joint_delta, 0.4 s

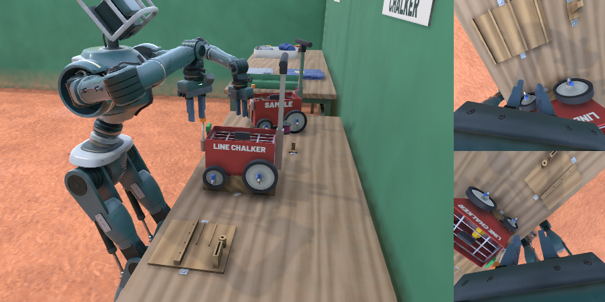R joints 105 39 -84 115 -75 99 103, 380 -124 1086, 4 -2 -100, -42 -91 0, 36. L joints 111 70 -116 111 -90 82 100, 420 352 960, 4 6 -100, 87 -50 1, 26. Torso joints 399. Base. Camera 786 -1250 1459, -24 89 -38, 97 26 0

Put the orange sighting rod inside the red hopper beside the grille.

R461655480526428493360500 B500500500
